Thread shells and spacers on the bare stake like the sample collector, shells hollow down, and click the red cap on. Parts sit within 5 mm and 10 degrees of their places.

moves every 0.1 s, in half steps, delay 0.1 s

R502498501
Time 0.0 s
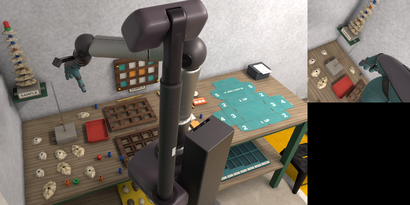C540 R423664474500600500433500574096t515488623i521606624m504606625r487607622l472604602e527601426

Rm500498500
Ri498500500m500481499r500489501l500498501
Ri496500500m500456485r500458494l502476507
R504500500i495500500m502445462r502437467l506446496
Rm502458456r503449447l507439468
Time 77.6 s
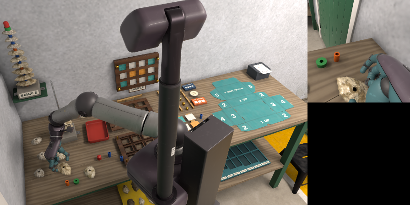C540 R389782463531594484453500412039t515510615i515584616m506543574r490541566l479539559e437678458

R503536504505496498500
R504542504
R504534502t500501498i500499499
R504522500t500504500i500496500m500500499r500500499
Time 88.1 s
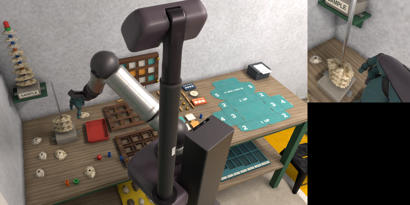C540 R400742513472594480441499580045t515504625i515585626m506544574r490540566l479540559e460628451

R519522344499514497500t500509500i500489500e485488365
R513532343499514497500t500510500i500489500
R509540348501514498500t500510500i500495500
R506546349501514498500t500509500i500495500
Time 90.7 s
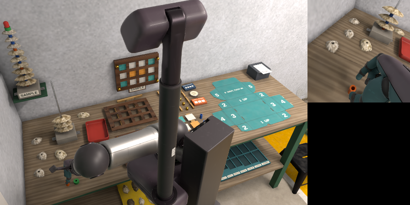C540 R400776441471595488462500593016t515525624i515568626m506544574r490540566l479539560e458660376

hold
hold
R501518498
R500538496t500501500i500498500e494546486
R500546496i500499500e492554485
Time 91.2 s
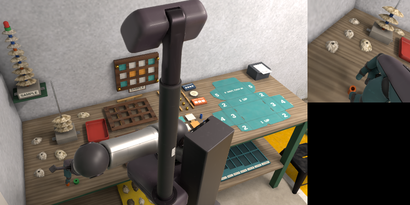C540 R400777441471595488462500593016t515525624i515568626m506544574r490540566l479539560e457662375

R499540497e497548483
R503524499t500501500e497530492
R502512501
hold
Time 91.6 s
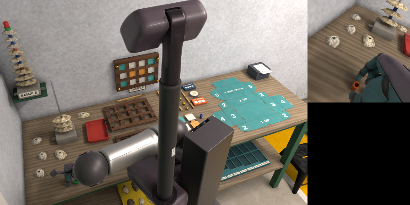C540 R400783441471595488462500593015t515526624i515567626m506544574r490540566l479539560e457668373

Rt500504500i500494500
hold
Rt500504500i501494500
Rt500504500i501493500
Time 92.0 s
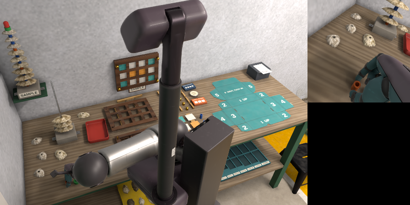C540 R400784441471595488462500593009t515529624i515563626m506544574r490540566l479539560e456668374

Ri501494500
Rt499504500i500494500
Rt500502499i500496498
Rt501508497i501491496m500500498r500501498l500501498
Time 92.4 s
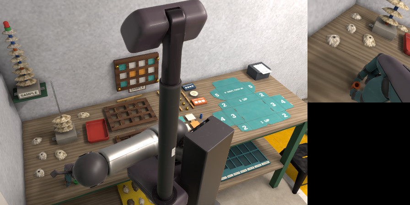C540 R400783441471595488462500593005t515531625i516558627m506544574r490540566l479539560e456668374

Rt501513495i502487494m500500497r500500497l501500497
Rt501515495i502487495r500500497l501500497
Rm500500497r500500497l501501497
Rt502514496m500500497r500500497l501500497
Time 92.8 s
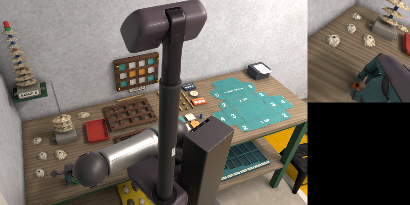C540 R400784441471595488462500593003t515532624i516557625m506544572r490540563l479539557e456668374

Rm500500497r500500497l501500498
Rm500500497r500500497l500500498
hold
Rm500500497r500501497l500500498
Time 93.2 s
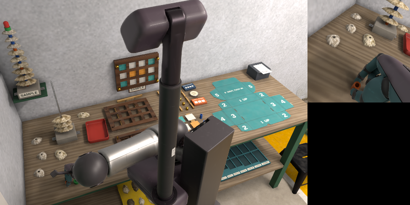C540 R400784441471595488462500593003t515532624i516557625m506544567r490540559l479540553e456668374

hold
R502496501m500500497l500501498
R502478501
R502456505m500500497r499501499
R499424515
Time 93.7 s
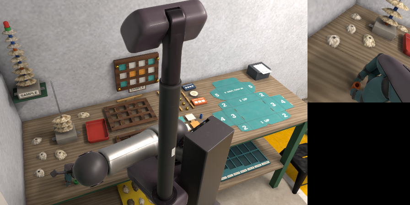C540 R400781441471595488462500593003t515532624i516557625m506544564r490541557l479540552e457666374

R496398525
R496378540m500501499r500501499l500501499
R492370552
R491368563
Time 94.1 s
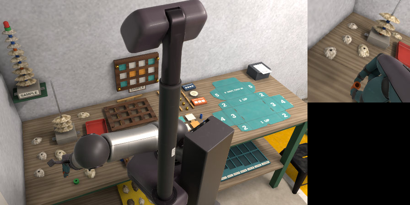C540 R399765445471595488462500593004t515532624i516557625m506545562r490542556l478541551e459649381

R489370571
R487374576
R484376581
R482380585
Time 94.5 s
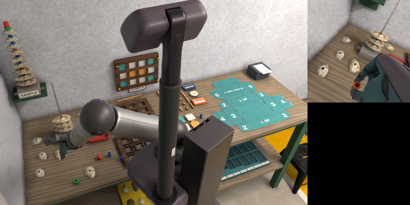C540 R397746456471595488462500593004t515532624i516557625m506545562r490542556l478542551e464630397

R480380589
R481384591
R480384593
R480386595
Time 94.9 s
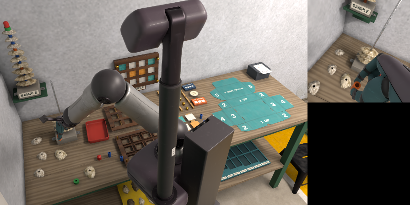C540 R393728470471595488462500593004t515532624i516557625m506545562r490542556l478542551e471617414

R479388597e552454606
R478390598e547466599
R475392599e539476591
R474394601e530486580
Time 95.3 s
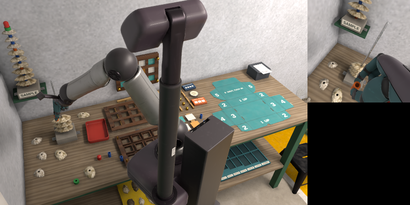C540 R389712485471595488462500593004t515532624i516557625m506545562r490542556l478542551e479611430

R473396603e520494572
R472398605e509500567
R472402606e501508565
R470410606e491514563
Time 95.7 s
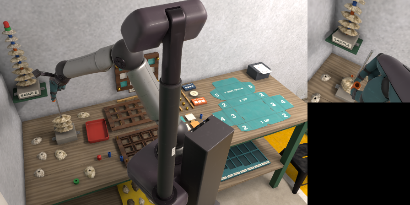C540 R384696501471595488462500593004t515532624i516557625m506545562r490542556l478542551e481611441

R471420604e482520563
R472438593e477524555
R477460578e476524548
R483486556e478522536
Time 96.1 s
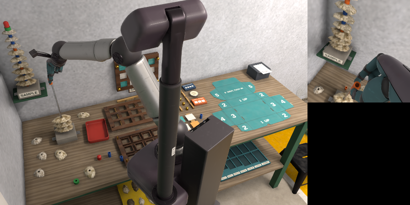C540 R379686516471595488462501593004t515532624i516557625m506545562r490542556l478542551e479614450

R491504536e483518525
R497510519e488512514
Re492506507
R503502504502502501500
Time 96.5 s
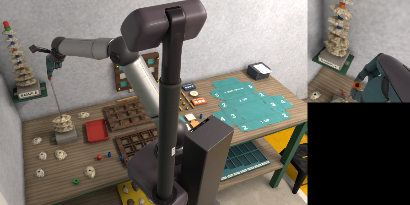C540 R378687520471595488462500593004t515532624i516557625m506545562r490542556l478542551e477616453

hold
hold
R503498499500500500500
hold
hold
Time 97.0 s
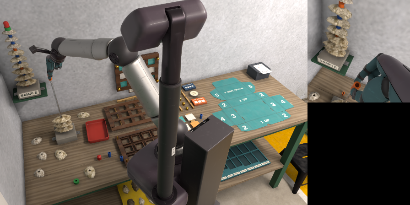C540 R378687521471595488463500593004t515532624i516557625m506545562r490542556l478542551e476616452

R504498500
R504500500
R504504500
R504506500
R504510500
R504510500
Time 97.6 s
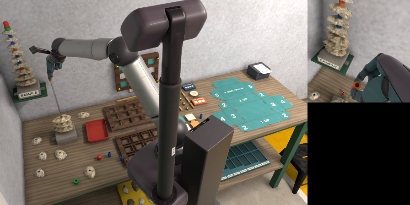C540 R378688521471595488463500593004t515532624i516557625m506545562r490542556l478542551e476616452

R504510500
hold
hold
hold
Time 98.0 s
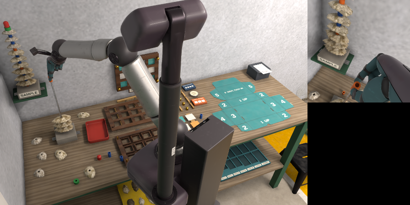C540 R378689521471595488463500593004t515532624i516557625m506545562r490542556l478542551e476616453

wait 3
Rt503514496i502488496r500501500
R505498498
hold
hold
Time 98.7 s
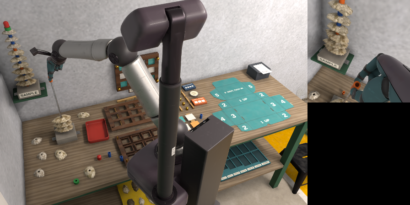C540 R378689521471595488463500593003t516533624i516558626m506545562r490543556l478542551e476616452

hold
R504536500
R503576499
R503614499
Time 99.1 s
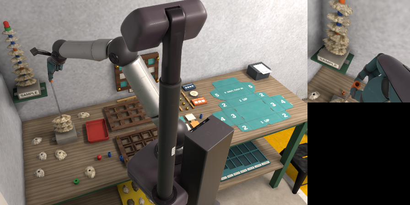C540 R378691520471595488463500593003t516533624i516558626m506545562r490543556l478542551e475617453

R503628499
R504632500
R504632500
R504632500t500512496i502486495
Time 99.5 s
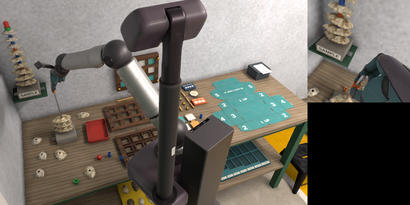C540 R378710520471595488462500593003t516533624i516558626m506545562r490543556l478542551e468622455

R504632500
R504632500
R504628500
R504614497
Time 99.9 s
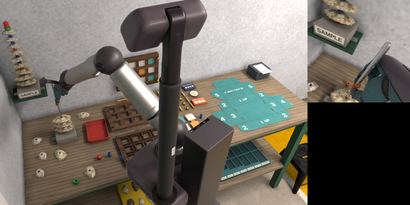C540 R378731521471595488463500593003t516533624i516558626m506545562r490543556l478542551e460631458

R504594497
R504564500
R504540500
R504520500
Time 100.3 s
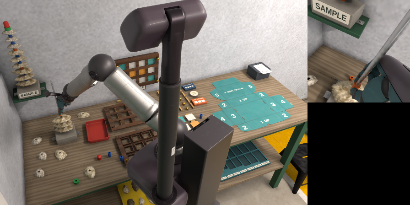C540 R378745520471595488462500593003t515533624i516558626m506545562r490543556l478542551e455637459

R503508499
hold
hold
hold
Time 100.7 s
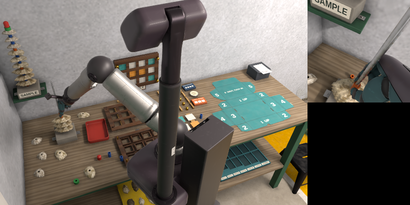C540 R378747520471595488463500593003t515533624i516558626m506545562r490543556l478542551e454638459

hold
Rt501507499i501495499m500500501
Rt500493502i499515502m500500502r500500501l500500501
Rt500474503i498531502m500498506r500498504l500500502
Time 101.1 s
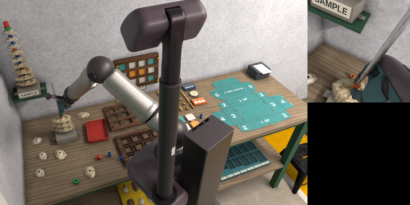C540 R378747520471595488463500593004t515533624i516559626m506545563r490543556l478542551e454638459

Rt498462501i498544498m500499507r500496505l500499503
Rt500465498i500533496m500499508r500499504l500498504
Rt500479497i501518496m500500506r500500503l501498506
Rt501489497m500500504r500500502
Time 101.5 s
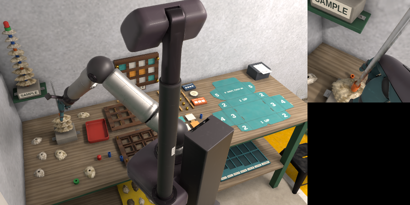C540 R378747520471595488463500593062t515496625i514602625m506544571r490540561l478540555e454638459

Rr500500502l501500504
R506498501t500497499r500500502
R522492500r500500502l500500501
R545486495r500500502
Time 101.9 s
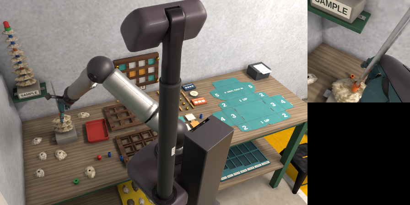C540 R379747520471595488463500593071t515488623i515605624m506544574r490540564l479539559e454638459

R574482472r500500502
R594484446500496500500t500510501i500495501
R598494419501476498500t500516500i500488501
R594502401502454496500t500515498i500488501
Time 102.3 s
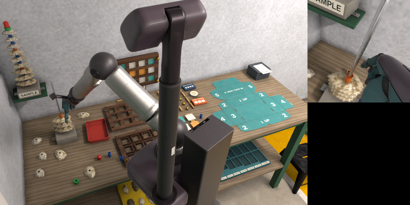C540 R389745516471595488462500592064t515493624i515601625m506544574r490540566l479539560e460630456

R583510392502436496500t500512493i500491499
R575514385502426496500t500507493i500491490e594466580
R569520380502420496500i500490487e587480581
R563524377504418497500t500504492i500497492e575494578
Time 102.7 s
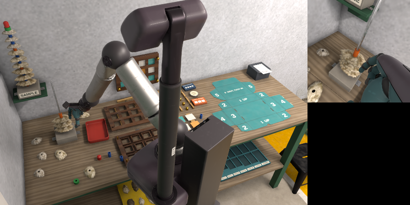C540 R402747500478596482436500576040t515509617i515585621m506544574r490540566l479539560e474623466

R559530377504418497500t500503496i500500498
R556536378504420497500t500505497i501498501m500500499r500500499l500500499
R553544379503420499500t500501498i500499498m500500501r499500500l501500500
R553552381503420499500t500503498i500497499m500500499r500500499
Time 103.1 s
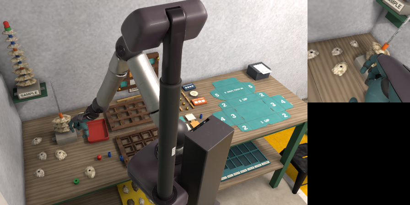C540 R411752481489597477410500543034t515513612i515582615m506544574r490540566l478539559e481624476

R551564385503420499500t500505498i500495499m500500497r500500497l500500498
R548574394504420500500t500498500i500500498m499500500r500500501l500500501
R542590411504422500500m500500501r500500501l500500501e476588571
R534602432504426502500m500500502e468602569
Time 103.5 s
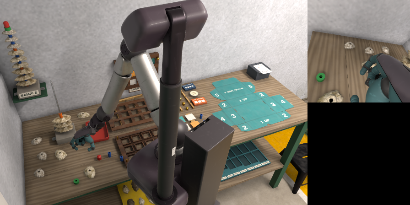C540 R419762464500597477400500502032t515515611i515579613m506544573r490540565l479539559e481633486

R522602460504434502500
R514592480502446501500
R509574496502462501500
R506554501
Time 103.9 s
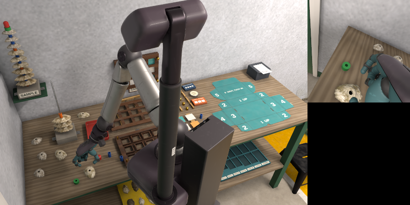C540 R422777458507598480405500469035t515512611i515581612m506544574r490540566l479539560e475647493

R505534503
hold
hold
hold
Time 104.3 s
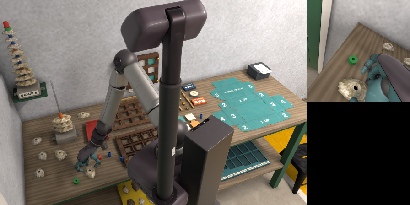C540 R423783458508598480407500462035t515512611i515581612m506544574r490540566l479539560e473651494

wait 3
R501498498
hold
hold
R502518501501500498500
R501534503502502496500e493534514
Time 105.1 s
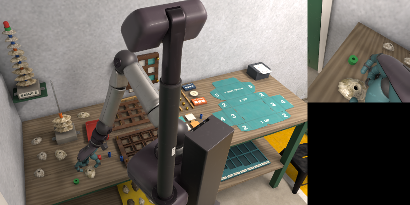C540 R422783458508598481407500462035t515512611i515581612m506544574r490540566l479539560e473651494

R502542501e490542515
R502534501t500501500e496536516
R503524499t500504500i500497500m500500499r500500499l500500499
R503516499t501503496i501497495m500500501r500500501l501500500
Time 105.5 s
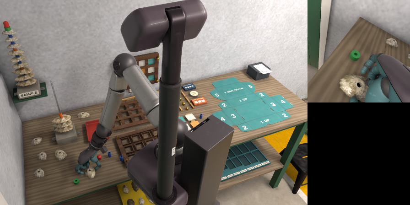C540 R422789458509598481407502463034t515513611i515581612m506544574r490540566l479539560e472657496

R503512499t500503499i501497499m500499500r500500499l500500499
R503510499t500502496i500498496m500500501r500500501l500500501
R503508499t500504498i500497499
R503508499
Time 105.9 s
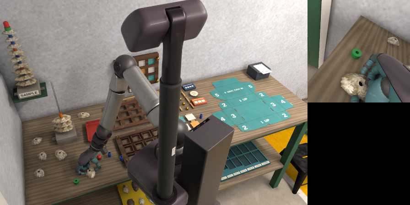C540 R422790458509598481407502463029t516516607i516577608m506543573r490540566l479539560e472659497

Rt500502500i500499500m500500501l500500499
Rt500504500i500497500m500500499r500500497l500500497
Rt500506499i501495498m500500497
Rt500507498i501494498r500500497l501500497
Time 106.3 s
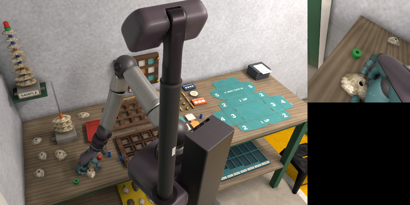C540 R422790458509598481407502463029t516516607i516577608m506544572r490540564l478539558e472659497

Rt500509498i501492498m500500497r500500497l501501498
Ri501491498m500500497r500500497l501501498
Rt500509498i501490498m500500497r500500497l500500498
Rt500510498m500500497r500501497l500500498
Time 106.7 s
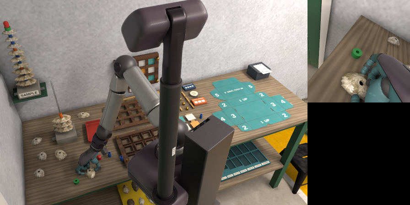C540 R422791458509598481407502463029t516517607i516578607m506544568r490540561l479540555e472659497

R503500499i501489497m500500497l500501498
R500484500499504502500t500511497i502488497r500501498l500501498
R496462500498508504500
R486430502498518504500t500512497i502487496m500501498r500501498l500501498
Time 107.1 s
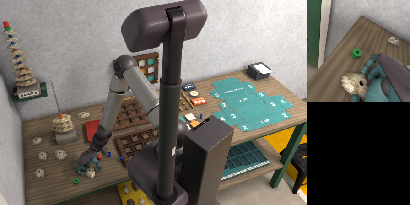C540 R422789458509598481407501464028t517518607i516578608m506544565r490541558l479541553e473658497

R475404505499528502500
R462388508497538501500
R454384513498542499500m500500499r499501499
R448382514497544501500
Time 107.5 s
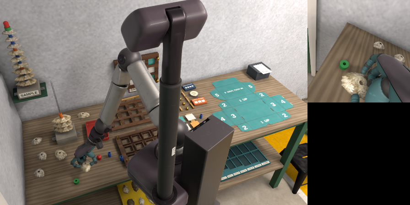C540 R417774459504598479402500481029t517518607i516578608m506545563r490542557l478542551e478646494

R445382520497544501500
R445382524497546501500
R445384530497546501500
R445384535498544499500
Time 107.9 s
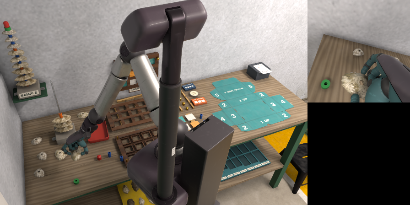C540 R408756463499597477400500504029t517518607i516578608m506545563r490543556l478542551e482632485

R445386538497544501500
R447386543499544502500
R450386547499546502500
R451386549499546502500
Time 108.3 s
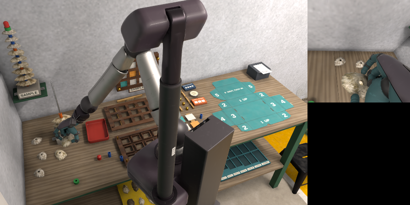C540 R399739469493597477404500528029t517518607i516578608m506545563r490543556l478542551e488623478

R451388554497546501500
R454390557497544501500
R456390561497544501500
R460392567499544502500
